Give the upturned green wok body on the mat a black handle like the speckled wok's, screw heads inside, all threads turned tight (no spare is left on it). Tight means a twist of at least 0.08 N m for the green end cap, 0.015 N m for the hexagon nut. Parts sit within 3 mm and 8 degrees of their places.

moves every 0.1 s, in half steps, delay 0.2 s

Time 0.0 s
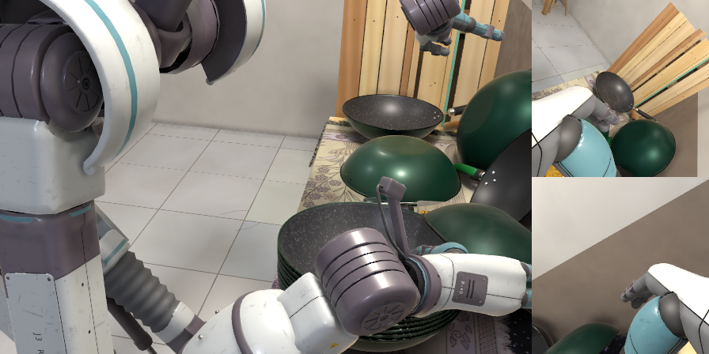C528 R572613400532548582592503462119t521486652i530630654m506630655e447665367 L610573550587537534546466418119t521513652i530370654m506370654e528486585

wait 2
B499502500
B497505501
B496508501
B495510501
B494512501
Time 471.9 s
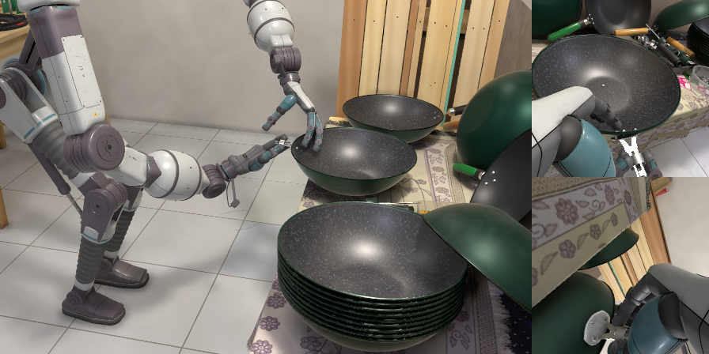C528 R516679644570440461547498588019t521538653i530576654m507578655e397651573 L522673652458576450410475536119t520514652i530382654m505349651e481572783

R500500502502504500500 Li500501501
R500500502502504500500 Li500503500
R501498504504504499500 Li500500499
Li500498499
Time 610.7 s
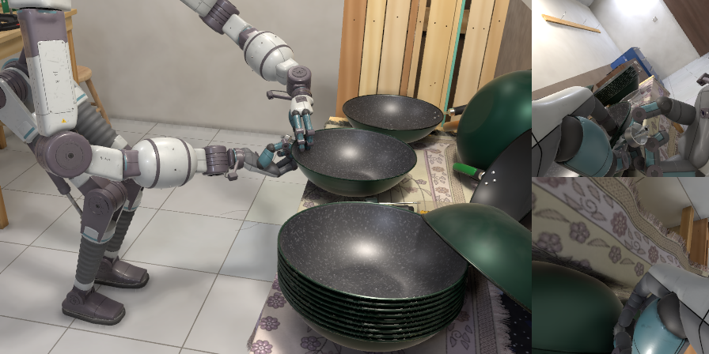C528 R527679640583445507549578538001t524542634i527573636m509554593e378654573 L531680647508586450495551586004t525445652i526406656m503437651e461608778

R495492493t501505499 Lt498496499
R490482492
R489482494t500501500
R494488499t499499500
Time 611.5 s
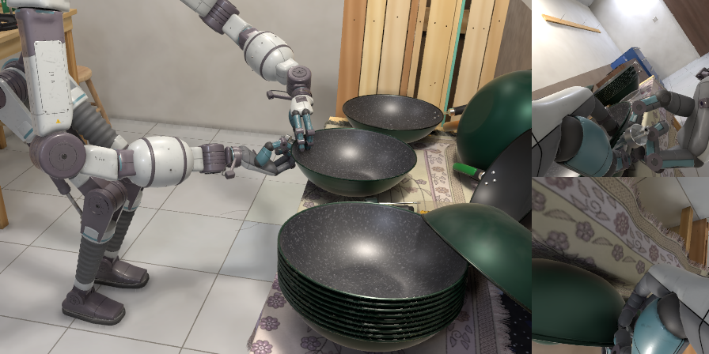C528 R526677639583445507549579538000t524545633i527572635m509554593e374654573 L532680647508586450495551586004t524446653i526406656m503437651e461608778

R502498512
R502496512
R505500507
R507504503i499501501
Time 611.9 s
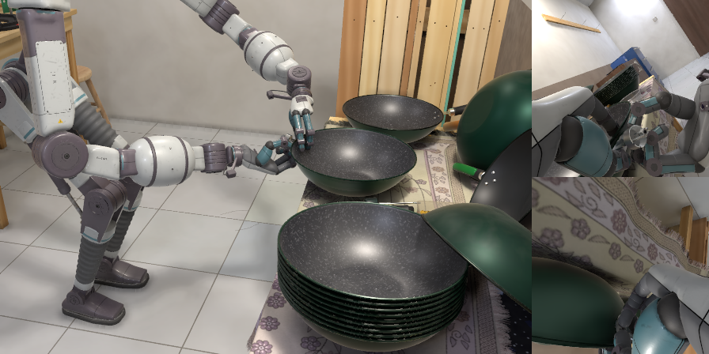C528 R526677641583445507549579538000t524544633i527572634m509554593e375654575 L532680647508586450495551586004t524446653i526406656m503437651e461608778

R504508497
R501508496
R501508494
R503508493
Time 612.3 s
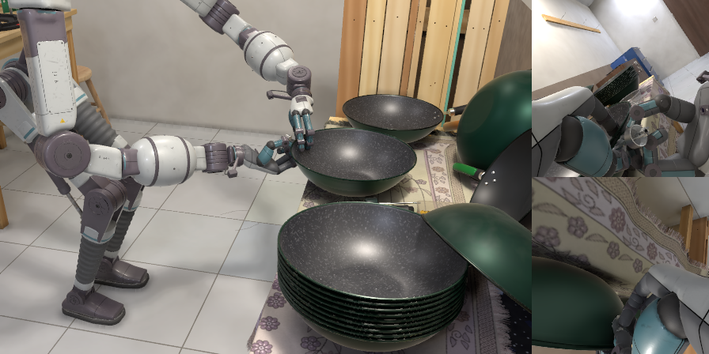C528 R527678641583445507549578538000t524544633i527573636m509554593e376654574 L531680647508586450495551586004t524446653i526406656m503437651e461608778

R503510495
R504510497
R501506496
R499500494t501504499
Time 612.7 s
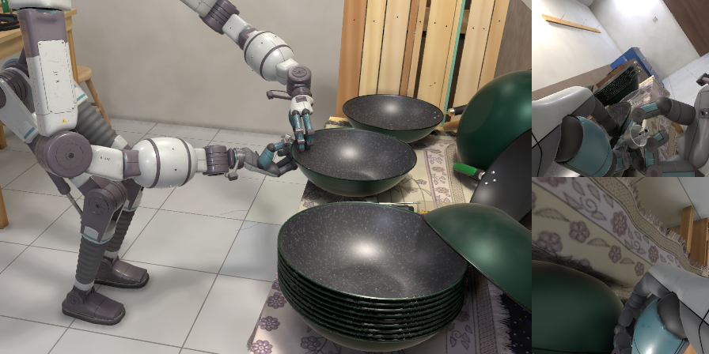C528 R528679640583445507549578538001t523542634i527573636m509554593e378654573 L531680647508586450495551586004t524446653i526406656m503437651e461608778

R494492491
R488482492t501502499
R489482496i500499500
R494486501t500499500
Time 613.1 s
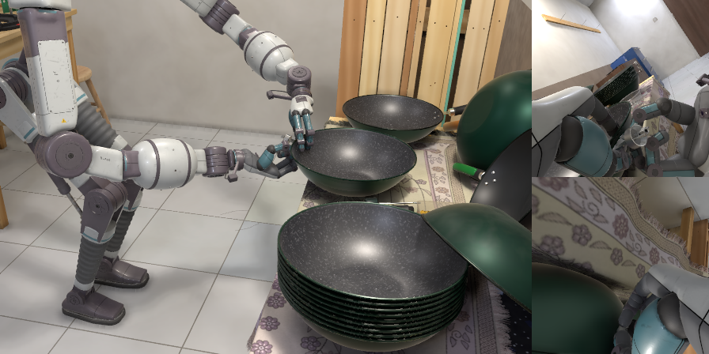C528 R526678638583445507549579538000t524545633i527573636m509554593e376654572 L531680647508586450495551586004t524446653i527406656m503437651e461608778

R499494504
R504500507
R506502509
R504500509i500501500
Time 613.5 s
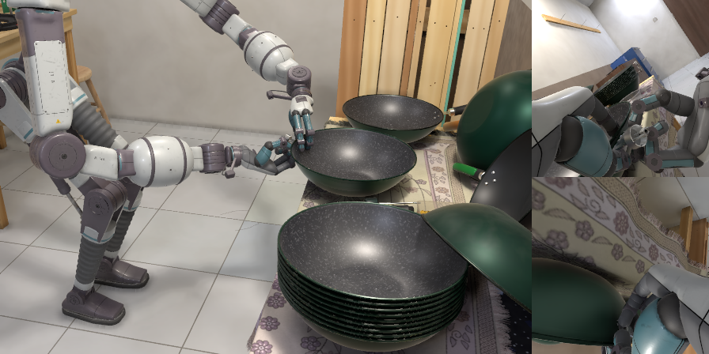C528 R526677639583445507549579538000t524545633i527572635m509554593e374654573 L531680647508586450495551586004t524446653i527406656m503437651e461608778

R502498512
R503498514
R504500509i500502501
R506504501
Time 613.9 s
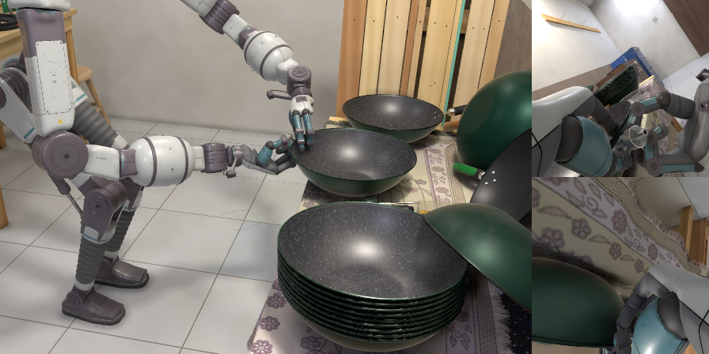C528 R526677641583445507549579538000t524544633i527571634m509554593e375654575 L532680647508586450495551586004t524446653i527406656m503437651e461608778

R505508497i500502501
R501508496i499500500
R501508494
R503508493i500499500
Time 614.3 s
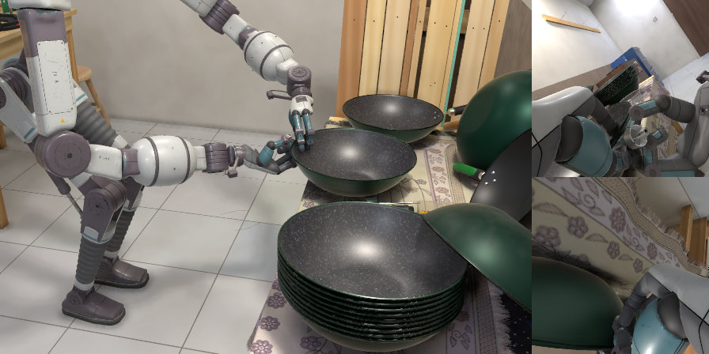C528 R527678641583445507549578538000t524544633i527573635m509554593e377654574 L531680647508586450495551586004t524446653i527406656m503437651e461608778

R503508495
R503508495
R501506496
R499502494t500502499
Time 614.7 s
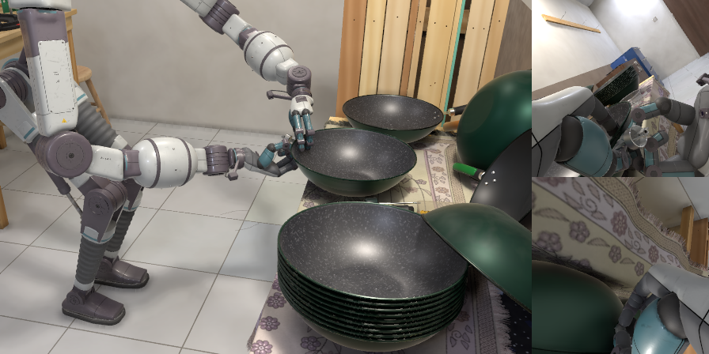C528 R528679640583445507549578538000t524543634i527573635m509554593e378654573 L531680647508586450495551586004t524446653i527406656m503437651e461608778

R492490491
R488480490
R489482496
R494488501
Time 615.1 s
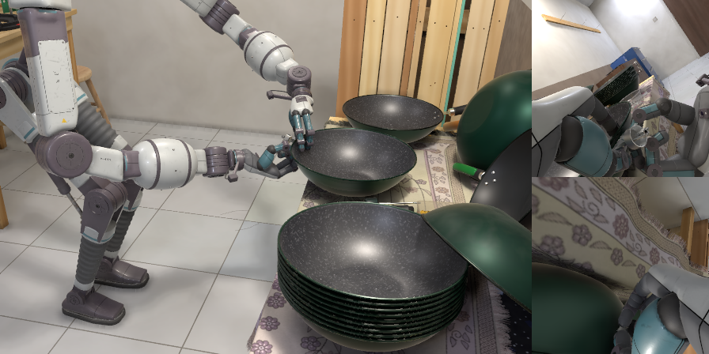C528 R526678638583445507549579538000t524545633i527573635m509554593e376653572 L531680647508586450495551586004t524446653i527406656m503437651e461608778

R499496506
R504500507
hold
hold
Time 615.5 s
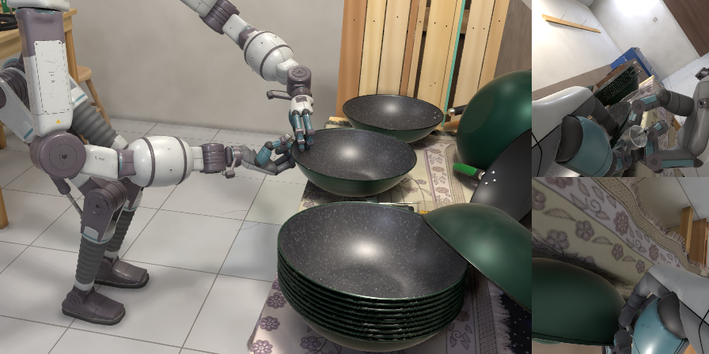C528 R526677639583445507549579538000t524545633i527572635m509554593e374654573 L531680647508586450495551586004t524446653i527406656m503437651e461608778

hold
R500502502
R498504502
R495508503
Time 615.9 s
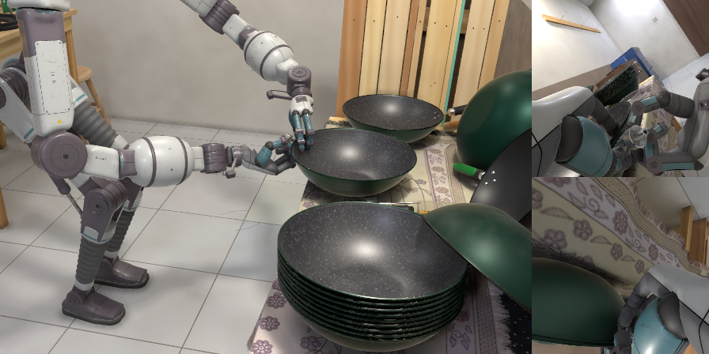C528 R526677639583445507549578538000t524545633i527572635m509554593e375654573 L531680647508586450495551586004t524446653i527406656m503437651e461608778

R488512502
R477518498
R467524496
R452534495
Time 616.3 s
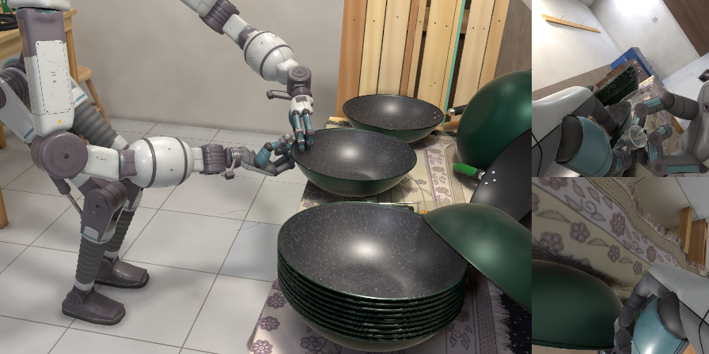C528 R523679640583445507549578538000t524545633i527572635m509554593e374654572 L531680647508586450495551586004t524446653i527406656m503437651e461608778

R444538495 Li500503500
R460526496
hold
R500500500
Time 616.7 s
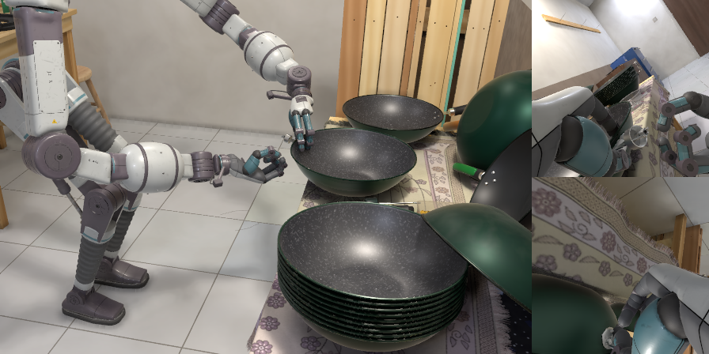C528 R514686639583445507549579538000t524545633i527572635m509554593e370652567 L531680647508586450495551586004t524446653i526407656m503437651e461608778

Li501502500
hold
Lt498495498i499494500
Li499493500
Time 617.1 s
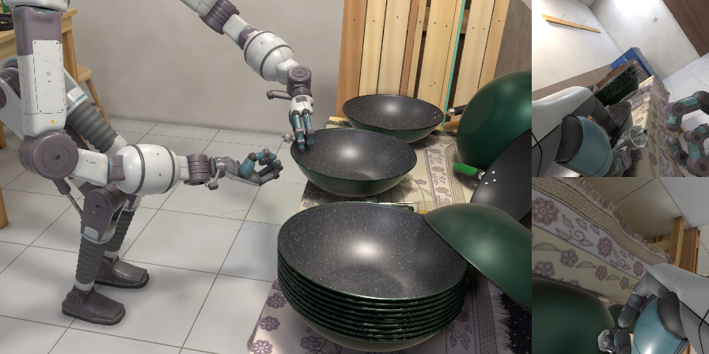C528 R513686639583445507549578538000t524545633i527572635m509554593e370652567 L531680647508586450495551586004t524446653i526407656m503437651e461608778

Li498493500
Li499494500
Li500496500
Li501498500
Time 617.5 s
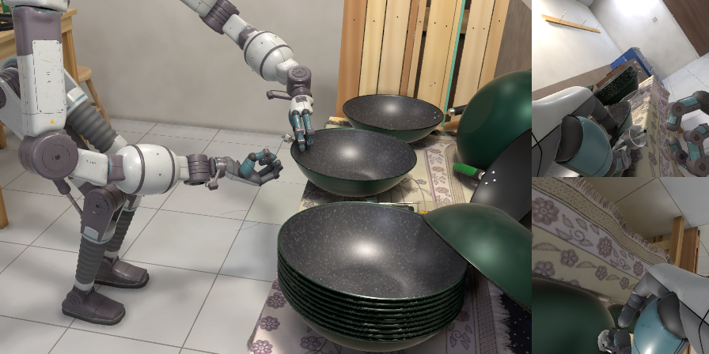C528 R513686639583445507549578538000t524545633i527572635m509554593e370652567 L531680647508586450495551586007t524445652i525400657m503437651e461608778

hold
hold
hold
hold
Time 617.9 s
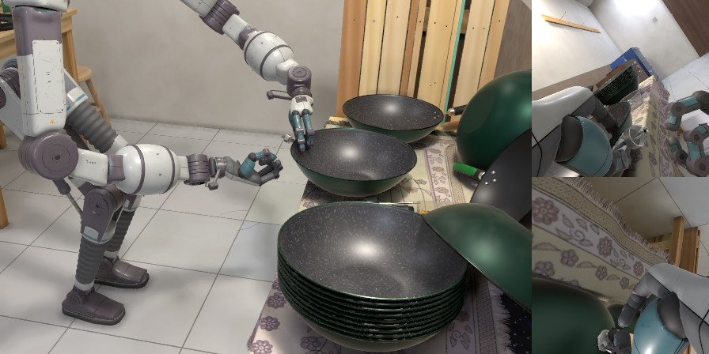C528 R513686639583445507549578538000t524545633i527572635m509554593e370652567 L531680647508586450495551586008t524445652i526397657m503437651e461608778

R509492506503512504500t500496500i499504500
R521484512505522505500
R524482518507526505500
R523482514507528505500
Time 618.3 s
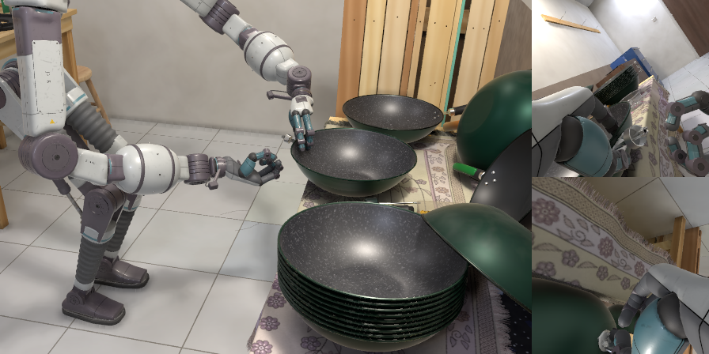C528 R516685640584446500550579535002t524542633i527575635m509554593e367655576 L531680647508586450495551586008t524445652i526397657m503436651e461608778

R523484512507528505500t500499500 Lt499496499
R525482511505526505500e501508586
R524484505503516504500e515504542
R520488498502506502500e518502507
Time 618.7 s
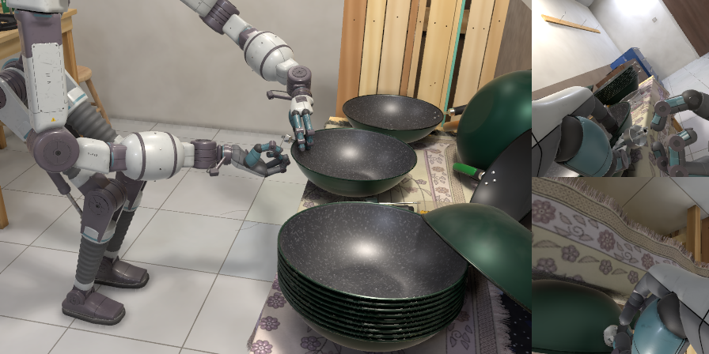C528 R521681641584449481554579528005t524540633i526576635m509554593e365658597 L531680647508586450495551586008t524445652i526397657m503436651e461608778

R517490495e515500495
R516490497
R512492498
R508496498
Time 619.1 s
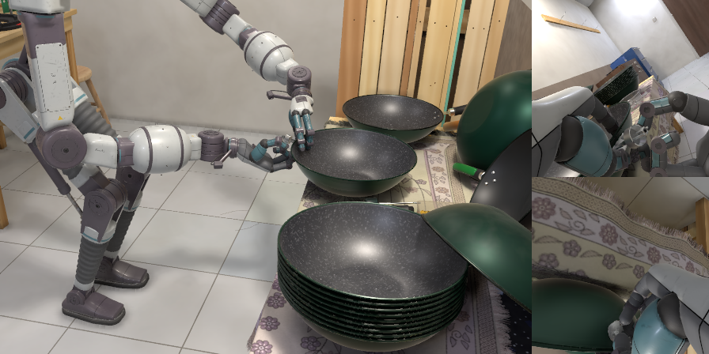C528 R524679641584450478554579528005t524540633i526576635m509554593e368658598 L531680647508586450495551586008t524444652i526397657m503436651e461608778

R506498499
hold
hold
hold
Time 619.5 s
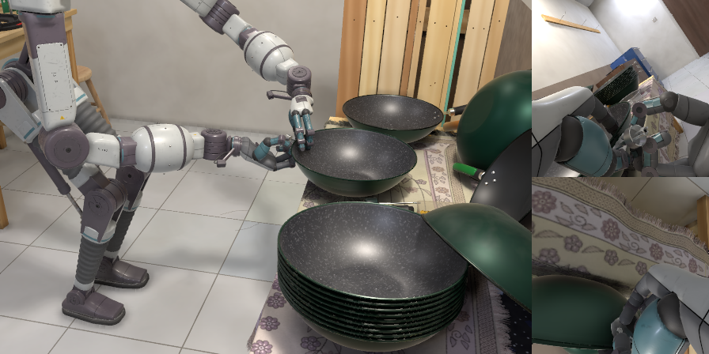C528 R526678641584450478554579528005t524540633i526576635m509554593e369658598 L531680647508586450495551586007t524444652i526397657m503436651e461608778

R502502500
R506504501
R506500501
R506498499
hold
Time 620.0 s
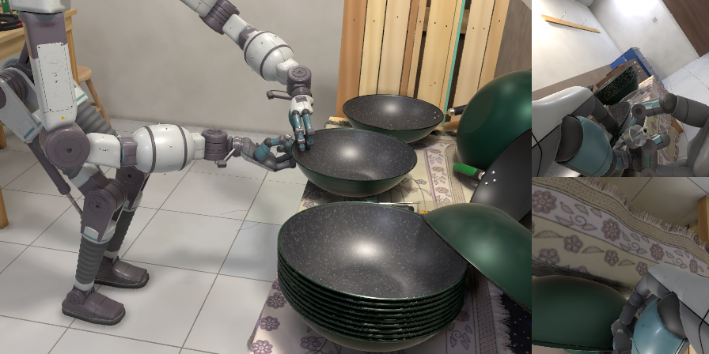C528 R527679641584450478554579528005t524540633i526576635m509554593e370658598 L531680647508586450495551586007t524444652i526397657m503436651e461608778

hold
R500500500
hold
Rt500502500i500498500
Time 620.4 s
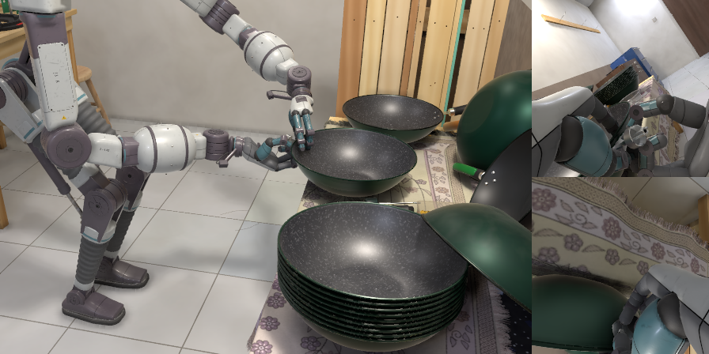C528 R527679640584450478554579528005t524540633i526576635m509554593e370658598 L531680647508586450495551586007t524444652i526397657m503436651e461608778

Rt500505500i501495500
hold
Rt500504500i501495500
Rt500503500i500495500
Rt500503500i500495500
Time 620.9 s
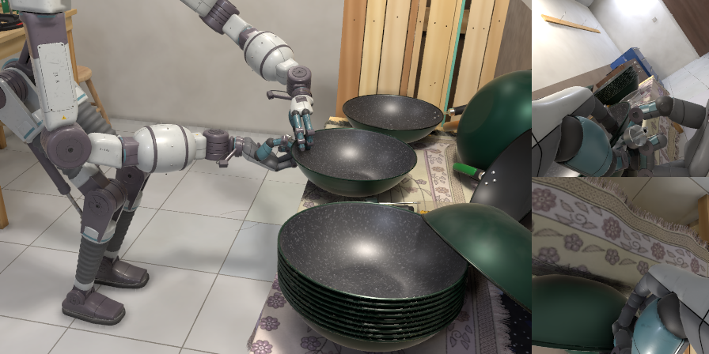C528 R527678640584450478554579528000t524545633i527571636m509554593e370658598 L531680647508586450495551586007t524444652i526397657m503436651e461608778

Rt500503500i500495500
Rt500500499i500499499m500500499
Rt501502498i501497497m500500498
Rt501504497i501495496m500499496
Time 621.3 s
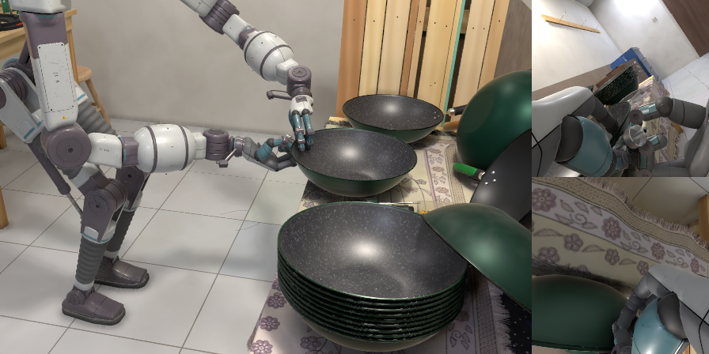C528 R527679640584450478554579528000t524546633i527568636m509554593e370658598 L531680647508586450495551586007t524444652i526397657m503436651e461608778

Rt501505497m500499496
Rt501506498m500500496
Rm500500496
Rm500500496
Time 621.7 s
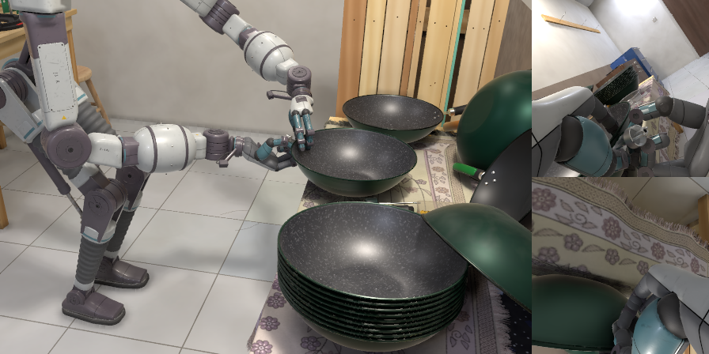C528 R527678640584450478554579528000t524545633i527568635m509554589e371658598 L531680647508586450495551586007t524444652i526397657m503436651e461608778

Rt500506497m500500496
hold
Rm500500496
R502500500
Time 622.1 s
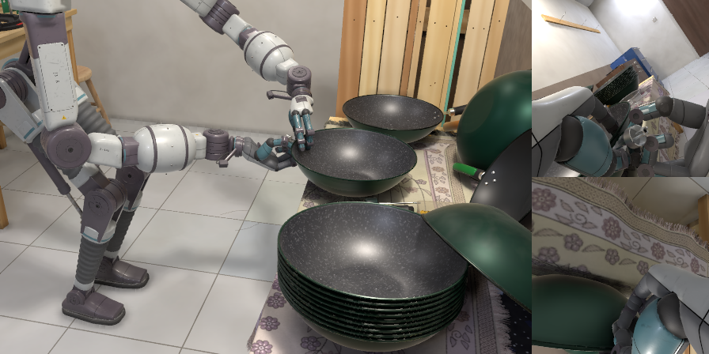C528 R527678640584450478554579528000t524546633i527568635m509554584e370658598 L531680647508586450495551586007t524444652i526397657m503436651e461608778

Rm500500497
R502498500m500501498
R502498500
R504498497
